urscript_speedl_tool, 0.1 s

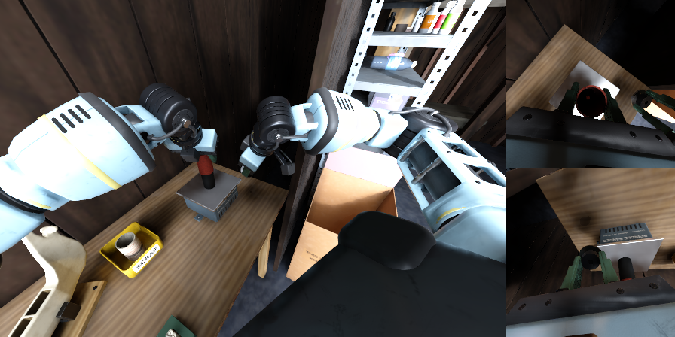R -11 326 392, -26 89 38, -52 20 -83, 31. L -140 294 398, 3 87 50, 100 0 -7, 41. Base. Camera 481, 0 64 77, 100 0 0

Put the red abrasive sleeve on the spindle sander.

speedl(in_tool([0.000, 0.000, 0.000, 0.00, 0.00, 0.00]), a=5) # right
rq_move(255) # right
speedl(in_tool([-0.031, 0.000, 0.054, 0.00, 0.00, 0.00]), a=5) # left
rq_move(172) # left
set_base([0.000, 0.000, 0.00])
